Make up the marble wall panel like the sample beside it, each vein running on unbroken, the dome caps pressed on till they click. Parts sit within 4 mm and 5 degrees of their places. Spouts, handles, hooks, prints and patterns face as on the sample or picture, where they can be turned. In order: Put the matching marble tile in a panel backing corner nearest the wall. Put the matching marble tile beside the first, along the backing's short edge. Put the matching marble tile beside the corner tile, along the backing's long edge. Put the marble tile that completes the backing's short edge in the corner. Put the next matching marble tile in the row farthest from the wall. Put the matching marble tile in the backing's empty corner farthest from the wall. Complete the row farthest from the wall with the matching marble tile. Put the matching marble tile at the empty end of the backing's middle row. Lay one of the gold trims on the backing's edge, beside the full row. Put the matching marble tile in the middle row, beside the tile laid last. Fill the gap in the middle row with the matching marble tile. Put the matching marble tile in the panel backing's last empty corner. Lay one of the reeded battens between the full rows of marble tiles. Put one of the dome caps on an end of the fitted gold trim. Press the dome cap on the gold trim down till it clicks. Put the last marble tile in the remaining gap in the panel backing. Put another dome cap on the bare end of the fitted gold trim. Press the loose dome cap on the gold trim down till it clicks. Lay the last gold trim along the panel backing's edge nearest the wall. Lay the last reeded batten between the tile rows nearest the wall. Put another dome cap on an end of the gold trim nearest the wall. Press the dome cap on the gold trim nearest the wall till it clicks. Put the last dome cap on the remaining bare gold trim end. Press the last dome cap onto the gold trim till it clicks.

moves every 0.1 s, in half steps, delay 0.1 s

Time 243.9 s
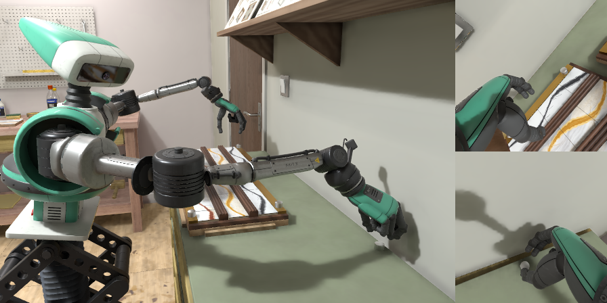C514 R584597447519593531584501446030t515524624i524570625m506570625r490540566l479539560e475550412 L499571620500600501401499511065t515493624i524413625m506413625r490460566l479460559e394540623

R500500500
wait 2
R500514500
R498528501501500497500t500502500i500499500m500498500
R498536501i499500500
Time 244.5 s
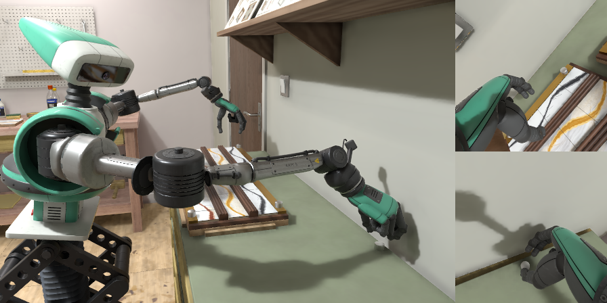C514 R585598447519593531584501446030t515524624i524570625m506570625r490540566l479539560e475551412 L499571620500600501401500511065t515493624i524413625m506413625r490460566l479460559e394540623

R500532500t501507499i499498500m500497499r500500498l500500498
R500522500t500503500i500497500m500496500r499500500l500499500
R500510500t500503500i500492500m500495500
Rt500502501i500497501r500500501l500500501
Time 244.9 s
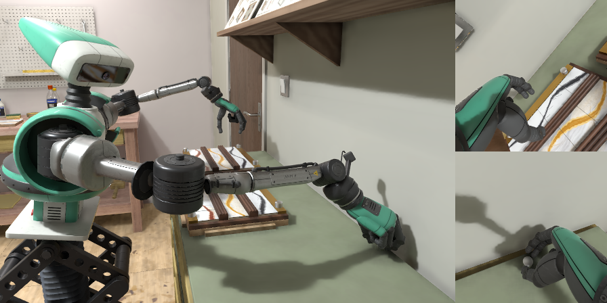C514 R584604447520593532584500446023t515529624i523568625m506567625r490540565l479539559e474553412 L499571620500600501401499511065t515493624i524413625m506413625r490460566l479460559e394540623

Ri500496500m500496500
Rt500503500i500497500
Rt500502499i500498499m500499499
Rt500506498i500497499m500497498r500501498l500500498
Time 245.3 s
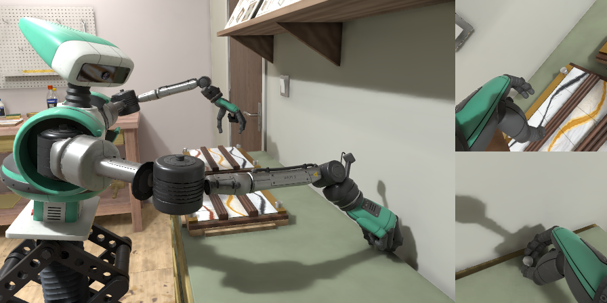C514 R584605447520593532584500446017t515530625i524563625m506563626r490540566l479539560e474554412 L499571620500600501401500511065t515493624i524413625m506413625r490460566l479460559e394540623

R497500499t500508497i499497499m500496498r500500497l501500497
R482498497
R467496494t500508498i499496499m500495499r500500497l501501497
R457498490r500500497
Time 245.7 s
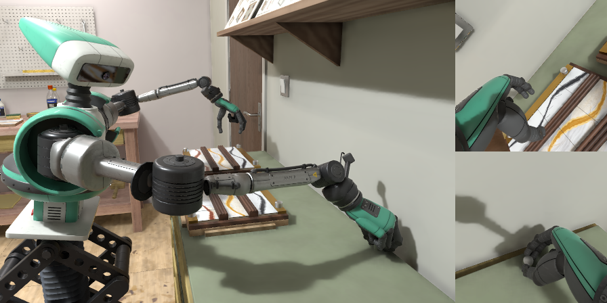C514 R583605447520593531584500446015t515532623i523562625m506563625r490540564l479539557e474554410 L499571620500600500401499511065t515493624i524413625m506413625r490460566l479460559e394540623

R462500491l500500498
R475500495t500509498m500494498r500500497l500500498e487492477
Ri500496499l500500498
Rr500500497l500501498
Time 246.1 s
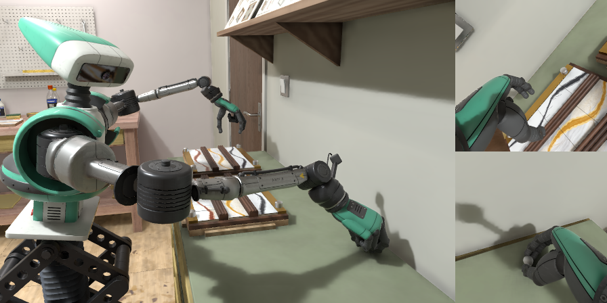C514 R576605445520593531584500446015t515532624i523561625m506562625r491540561l479540555e469553403 L499571620500600501401500511065t515493624i524413625m506413625r490460566l479460559e394540623

hold
Rt500507498i499497499m499495498r500501499l500500499
R500502500t500503500i500499500m500498500r500500501
Rt500499500i500501500m500501500l500499501
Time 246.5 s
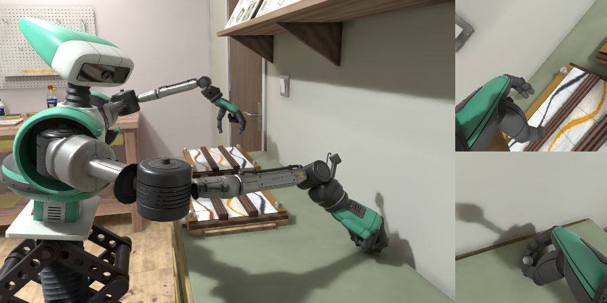C514 R576605445520593532584500446014t515532624i524560625m507562625r491540558l479540553e469552403 L499571620500600501401500511065t515493624i524413625m506413625r490460566l479460559e394540623

Rt500499500i500502500m500502500l500500501
Rt500499500i500503500m500502500
Rt500498500i500503500m500503500
R499498498t500494500i500506500m500507500r500500501l500500501
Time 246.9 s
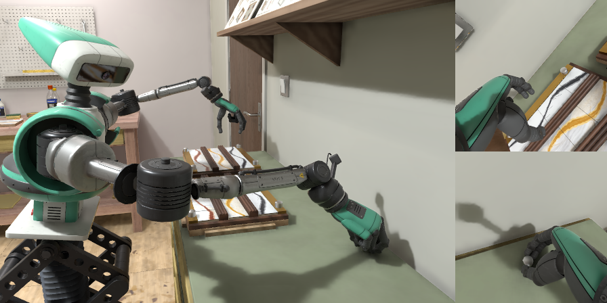C514 R576605445520593532584500446018t515530624i524563625m506564625r491540559l478540553e469552403 L499571620500600501401500511065t515493624i524413625m506413625r490460566l479460559e394540623

R499484498t500494500i500506500m500508500r500500503l500500503
R500468500498496501500t500496500m500507500r500500504
R503462501489476505500m500502500r499500504l500500503
R505470503480454510500m500499500r499501503
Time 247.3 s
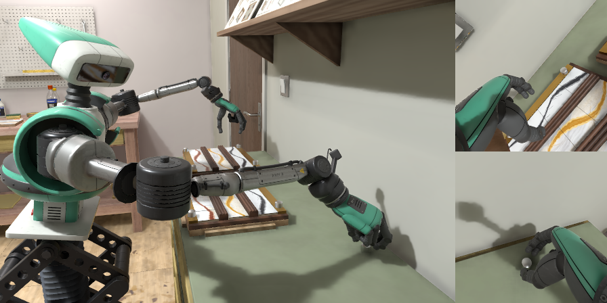C514 R576601445519593531586500449031t515524624i524569625m506572625r491540562l478540556e469552402 L499571620500600501401499511065t515493624i524413625m506413625r490460566l479460559e394540623

R505482503472440511500r500500502l500500502
R504490505467432508500t500499500i500501501m500499500r500500502
R502494506466432506500
R502496506470438503500l501500501
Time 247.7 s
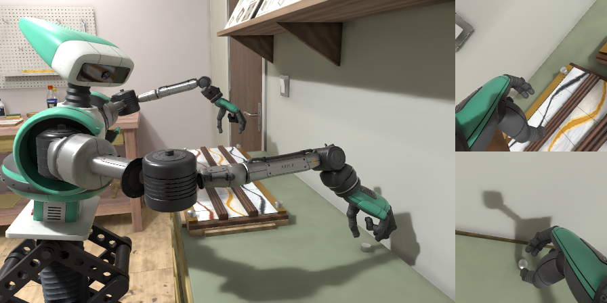C514 R576598445501599515599500490031t515524624i524570625m506570625r490540565l478540558e472549406 L499571620500600501401500511065t515493624i524413625m506413625r490460566l479460559e394540623

R501496502477452499500
R500498500482466497500
R498500501491482499500l500499501
R498500501497494499500
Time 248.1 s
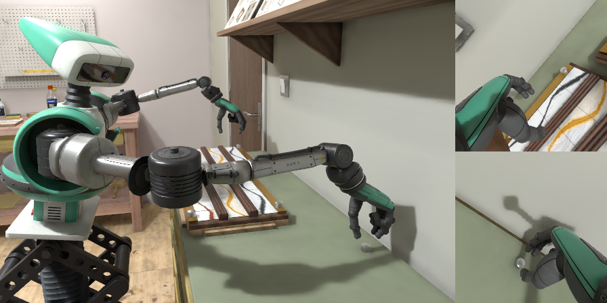C514 R576597445499600499598501521032t515523624i524570626m506570625r490540566l479540559e474549410 L499571620500600501401500511065t515493624i524413625m506413625r490460566l479460559e394540623

hold
hold
R501514502e500498500
R501530504t500503500i500497500m500497500
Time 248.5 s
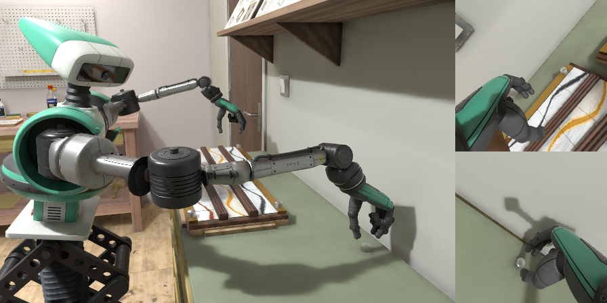C514 R576597445499600499598501522032t515523624i524570626m506570625r490540566l478539560e474549410 L499571620500600501401500511065t515493624i524413625m506413625r490460566l479460559e394540623

R501538504t500504499i500497499m500498499
R503534501t500502500i500497500m500498500
R500522500t500504500i500494500m500495500
R499510498i500496500m500496500
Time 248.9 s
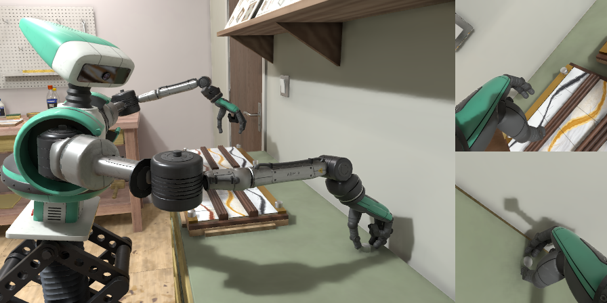C514 R576605446499600499598501522026t515526624i524567625m506568625r490540566l478539560e474551410 L499571620500600501401500511065t515493624i524413625m506413625r490460566l479460559e395541623

Rt500504500i500495500m500495500
Rt500504500i500497500m500496500
Rt500504500
Rt500503499i500498499m500499499
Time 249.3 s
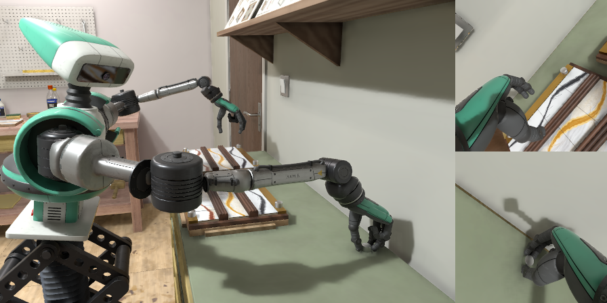C514 R576606446499600499598501522017t515530624i524562626m506563625r490540566l478539560e474552410 L499571620500600501401500511065t515493624i524413625m506413625r490460566l479460559e394541623

Rt500507498i499496498m500498498r500500498l501500498
R500496500t501508497m500497498r500500497
R498478501t501509497i499495498m500496498l501500497
R497454503t501505499i500497500m500497500r500500497l501500497
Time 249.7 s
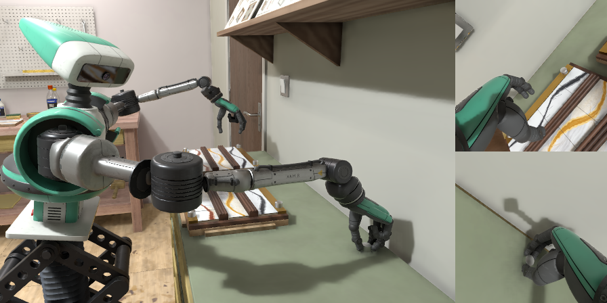C514 R576605446499600499598501522015t515532624i524561625m506562624r490540564l479539558e474552410 L499571620500600501401499511065t515493624i524413625m506413625r490460566l479460559e395541623

R492430515m500497499r500500497
R483420533i499497499l500500498
R470436558t500506499i499496499m500496499r500500497l500500498e499470496
R456460581e499476498
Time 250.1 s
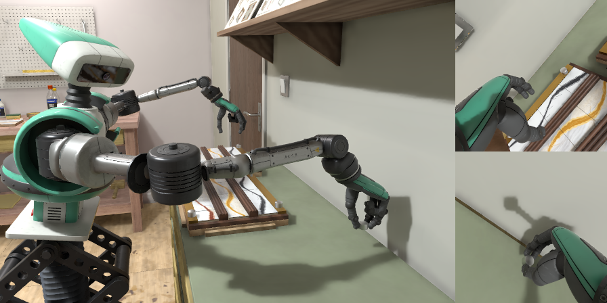C514 R574591450500600499598500522015t515531624i524561625m507562625r490540561l479539555e474547409 L499571620500600501401500511065t515493624i524413625m506413625r490460566l479460559e395541623

R448482596t500508498r500501497l500501498e501486502
R446494601t501510497i499495498m499495498l500501498e505492509
R446500603
R447498605r500501499l500501499
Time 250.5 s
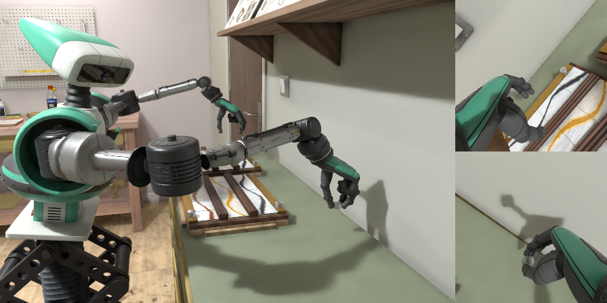C514 R563588470500600499598500522014t515532624i524560625m506562625r490540558l479540553e474544409 L499571620499600501401499511065t515493624i524413625m506413625r490460566l479460559e395541623

R444500603i499494499r500501499l500501499
R444500603
R446498603t501510497m500494498r499501499l500501499e516490543
R446498603t500508498i499495498m500495498r499501499e515488550
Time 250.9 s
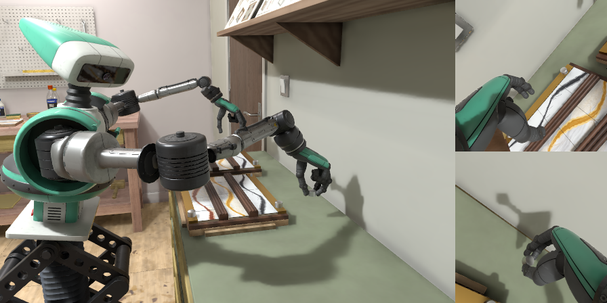C514 R552588491500600499598500522014t515532624i524560626m506562625r490541557l478541551e477544416 L499571620500600501401499511065t515493624i524413625m506413625r490460566l479460559e395541623

R446498601t501509498e515492556
R444500603t500507499m500496499r500501499e515496562
R444500603t500506498i500497499m500497499r500501500e513494567
R446500603r500500501l501500501e510494572
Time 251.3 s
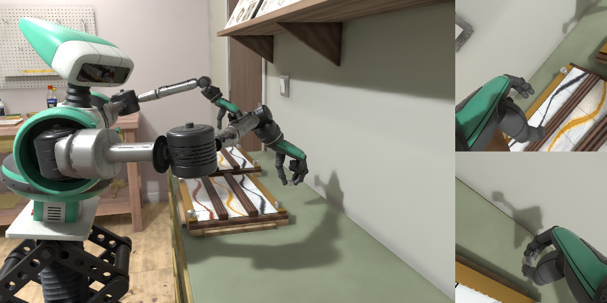C514 R540588513500600499598501522014t515531624i523560625m506561625r490542556l478542551e480542427 L499571620500600501401499511065t515493624i524413625m506413625r490460566l479460559e394540623

R446496601t501506499i500498500l501499501e507494575
R444500601t501506499r500500502l501499502e503498583
R446500601t501507499i499497499r500500501e498496587
R446500603
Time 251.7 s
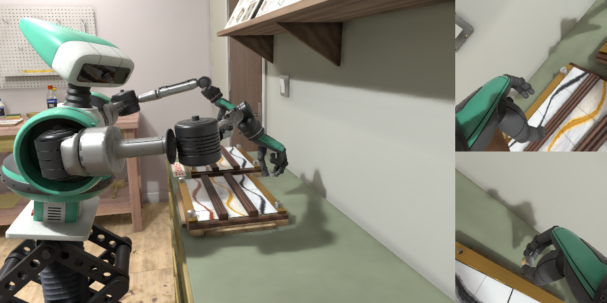C514 R529588534500600499598501522015t515531624i524560626m506561625r490542558l479541552e481541443 L499571620500600501401500511065t515493624i524413625m506413625r490460566l479460559e395541623

R447502598t500505499
R451504591i500498499m500498499r500500501
R463512568t500504499l500500501
R474518546i500498500r500499502
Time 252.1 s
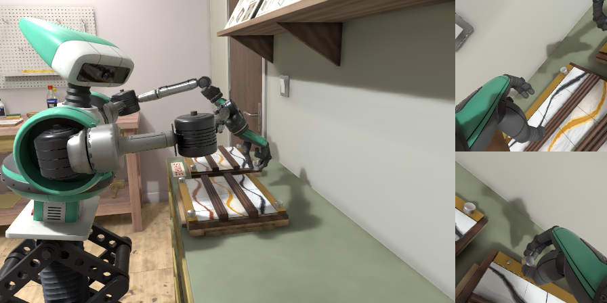C514 R519589554499600499598501522015t515531625i524560625m506562625r490542558l479541553e479541462 L499571620500600501401499511065t515493624i524413625m506413625r490460566l479460559e394540623

R488512521l500499501
R495504506502500499500
R500500500
hold
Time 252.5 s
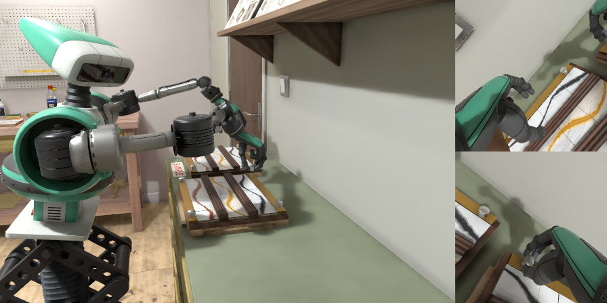C514 R516591558500600499598500522015t515531625i524560626m506562625r490541560l478540554e477542467 L499571620500600501401500511065t515493624i524413625m506413625r490460566l479460559e394540623

R500502500
R497508499499500496500
R497516497496498493500r500500501l501500501e500496500
R497518497t500504499
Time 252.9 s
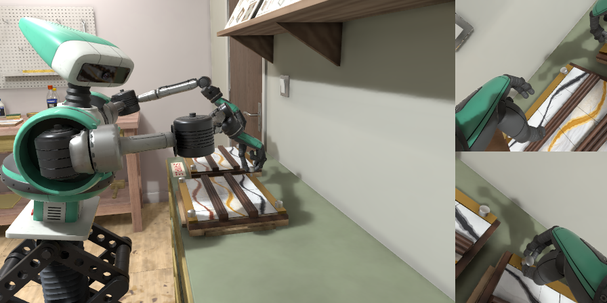C514 R516592558502600499598499522015t515531625i524560626m506562625r490541560l478540554e477543467 L499571620500600501401500511065t515493624i524413625m506413625r490460566l479460559e394540623

R500512500m500498500
R500510500t501503499l500500501
R500508500
Rr500500501
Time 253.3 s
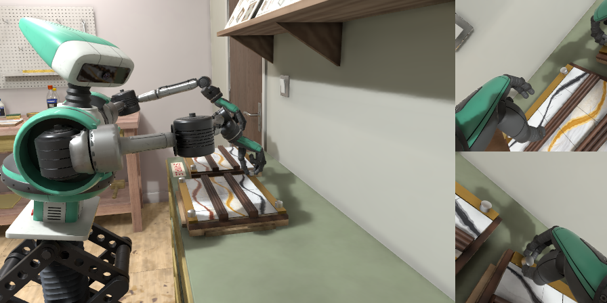C514 R516595558503600498597498523015t515531624i524560626m506562626r490541561l479540555e477543468 L499571620500600501401500511065t515493624i524413625m506413625r490460566l479460559e394540623

Rt500503499
R498500501t500505499i499498499
hold
Rt500504499r500500499
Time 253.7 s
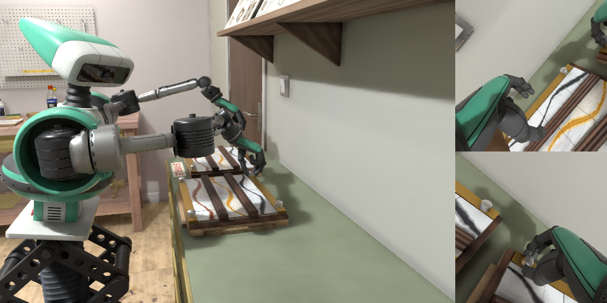C514 R516596558503600498597498523015t515531624i524560626m506562626r490541562l478540556e477543468 L499571620500600501401500511065t515493624i524413625m506413625r490460566l479460559e394540623

R499500498t500501500i500499500m500499500r500500499
R500502500t500499500i501500500m500501500r500500501
Rt500498500i500501500r500500501
Rt500498500i500502500m500502500
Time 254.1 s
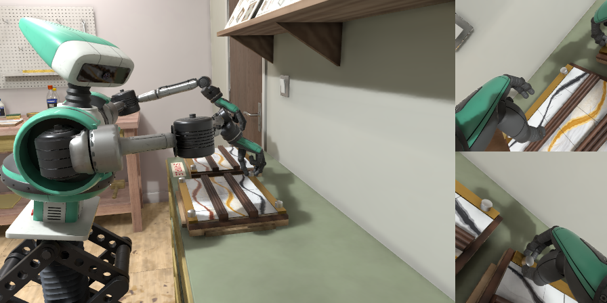C514 R516596558503600498597498523017t515530624i524561626m506562626r490541562l478540556e477544468 L499571620500600501401500511065t515493624i524413625m506413625r490460566l479460559e394540623

Rt500497500i500503500m500503500
R499498498t500497500i500504500m500504500
R497490497t500499500i500505500r500500502l500500501
R497482497l500500502
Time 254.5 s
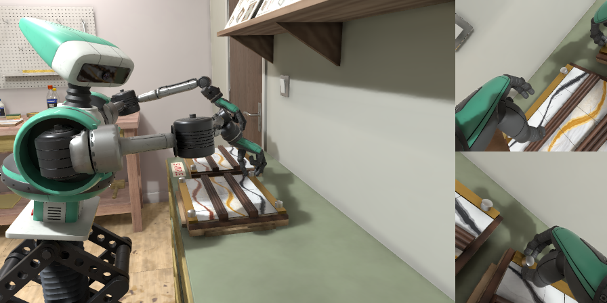C514 R516596558503600498597498523023t515527624i524564626m506566626r490541562l478540556e477544468 L499571620500600501401500511065t515493624i524413625m506413625r490460566l479460559e394540623

R497478499l501499503
R500478500501500502500t500504500i500496500m500496500r500499503
R500484500501500504500t500506500i500494500m500494500r500499502
R499492498i500494500l500500501
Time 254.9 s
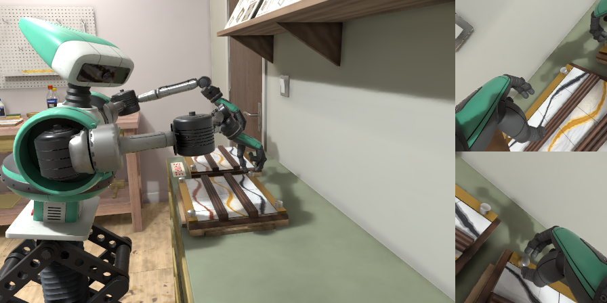C514 R516592557502600498597498523021t515528624i524565626m506565626r490540565l479539559e477542467 L499571620500600501401500511065t515493624i524413625m506413625r490460566l479460559e394540623

R499498498503500501500t500505500i500494500m500494500
R500500500503500501500t501500500i500499500m500498500
Rt501504499i499497499m500497499r500500499l500500499
R500504500t500502500i500498500r499500500l501500500
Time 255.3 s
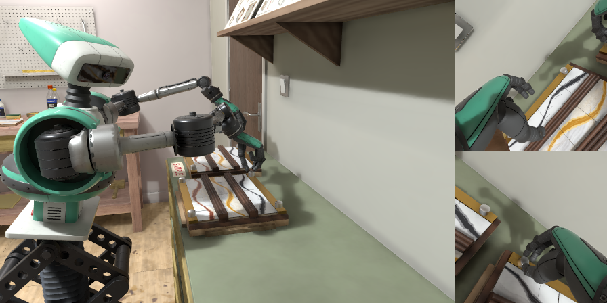C514 R516591557501600499597499523011t515533624i524559626m506559626r490540566l479539560e478542466 L499571620500600501401500511065t515493624i524413625m506413625r490460566l479460559e394540623

R499510498t500503499i500497499m500497499
R499514498t500502499r500501498l500501498
R499516498t500501500i500501500m501500500r501500500l500500501
R497522497i500501501m501502501r500500501l500500501
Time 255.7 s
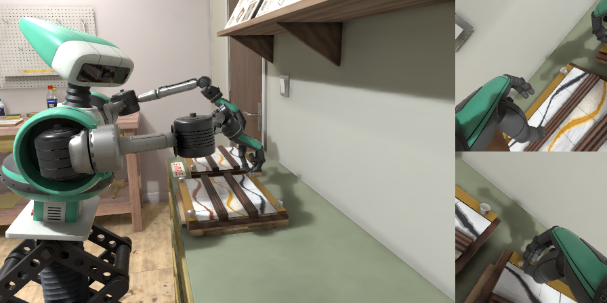C514 R516593557501600499597499523005t515537623i524556625m506556624r490540565l479539558e478543466 L499571620500600501401500511065t515493624i524413625m506413625r490460566l479460559e394540623

R495528497499500503500t500498501
R496530499t500501499i499498499m500500501r500500499l500500499
R496530499t500501499r500500497l500500497
R496528499
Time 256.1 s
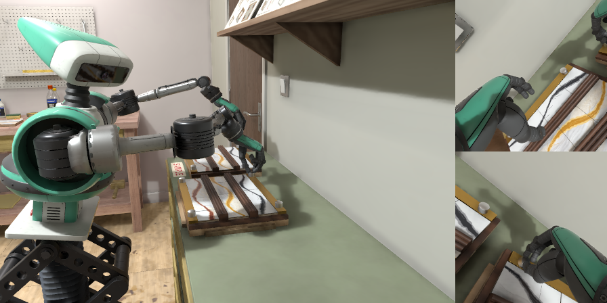C514 R516593557502600500597498522005t516537623i524557625m506556622r490540566l479539559e478544466 L499571620500600501401500511065t515493624i524413625m506413625r490460566l479460559e394540623

R496518499t500502500r500500497l501500497
R494508502i500499500
R495500504t500499500i500501500m500503502r500500499l501500500
R497494503t499494501i500505501m500507503r500500502l500500502
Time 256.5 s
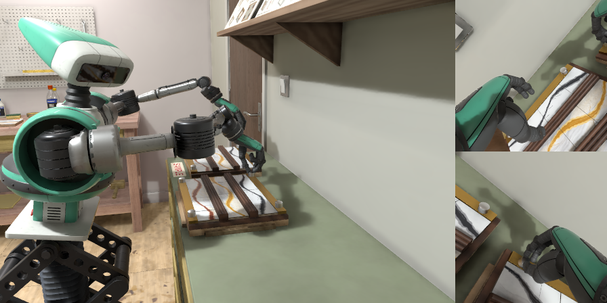C514 R516593557501600499597499522005t516537623i523557625m506556623r490540562l479539556e478543466 L499571620500600501401499511065t515493624i524413625m506413625r490460566l479460559e395541623

Rt499490501i500509500m500510502
Rm500510502r500500502
Ri500505500m500505500r500500502l500500502
hold
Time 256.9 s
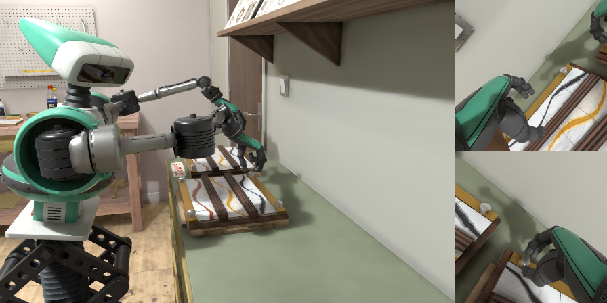C514 R516592557500600499597500523023t515528624i523565625m506566625r490540564l479539558e478543467 L499571620500600501401500511065t515493624i524413625m506413625r490460566l479460559e394541623

R500500500
R500504500
R500512500e500498500
R500516500t500503500i500497500m500498500
R500512500t500506500i500495500m500495500
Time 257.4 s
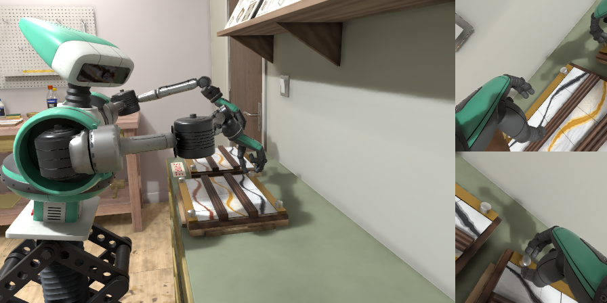C514 R516594557500600499597500523025t515527624i523567625m506567625r490540566l479539559e478543467 L499571620500600501401500511065t515493624i524413625m506413625r490460566l479460559e394540623

R499508498
Ri500496500m500495500
Rt500503499i500499499m500500499
R500498500i500499499r500501498l500500498
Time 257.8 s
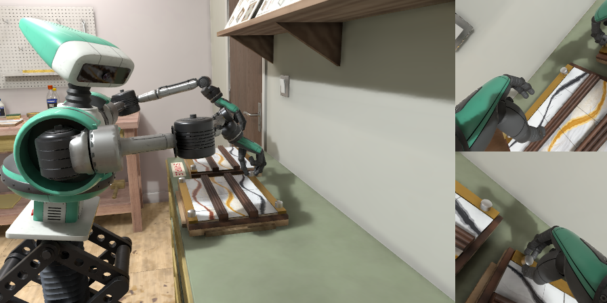C514 R516595557500600499597500523017t515531625i524563626m506563625r490540566l479539559e478544467 L499571620500600501401500511065t515493624i524413625m506413625r490460566l479460559e394541623

R500496500r500500497
R498492501t501505499i500497500m500497500l501500497
R498492501r500500497
R500494500l501501498
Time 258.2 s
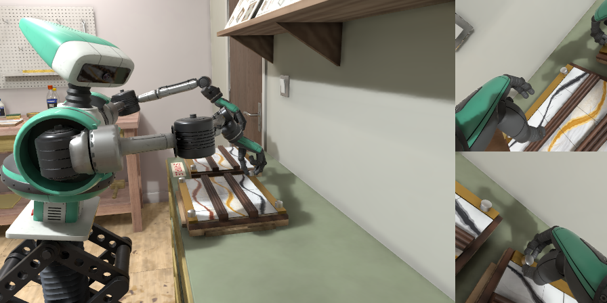C514 R516595557500600499597500523017t515532624i524563625m506564625r490540563l479539557e478543467 L499571620500600501401500511065t515493624i524413625m506413625r490460566l479460559e394541623

hold
hold
hold
R499494498t501507498i499495498m500497498r500501498l500500499
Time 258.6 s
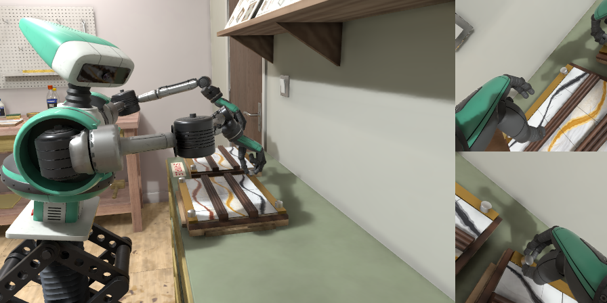C514 R516594557500600499597500523016t515532624i524563626m506563625r490540561l479540555e478543467 L499571620500600501401500511065t515493624i524413625m506413625r490460566l479460559e394541623

R499488498t501508498m500496498l500500498
R500484500t501509498r500500497
R498486501t501511497i499494499m500496499r500501497l500501498
R498490501l500501498
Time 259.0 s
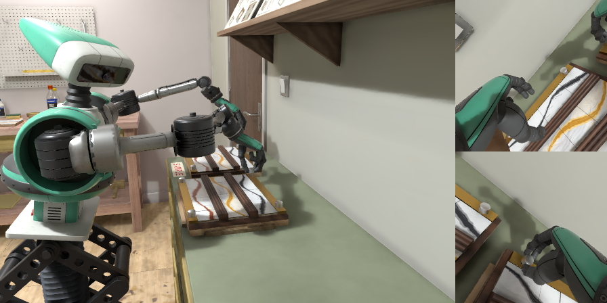C514 R516592557500600499597500522015t515532624i524562625m506562625r490541559l479540554e478542467 L499571620500600501401500511065t515493624i524413625m506413625r490460566l479460559e394541623

Rm500495499
Rt501509497r499501498l500501498
Rt501508498i499495498m500496498
Rt501506499i499496499m500497499r499501499
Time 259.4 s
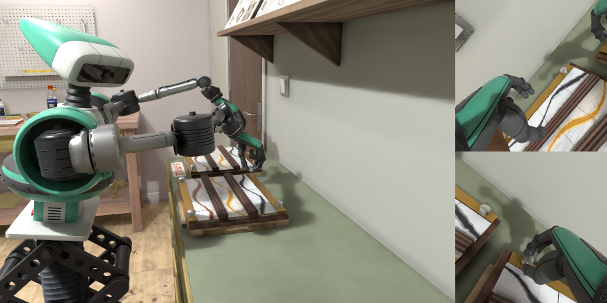C514 R516591557500600499597500523014t515533624i524562626m507562625r490542557l478541552e478542467 L499571620500600501401500511065t515493624i524413625m506413625r490460566l479460559e394541623

R499498498503500495500t501506499m500498499r500500501l500500501
R497498499503500491500i499497499r500500502
R497506499t501505498l501499502
R498516501t500504499i499497499m500499499r500499502l501499502
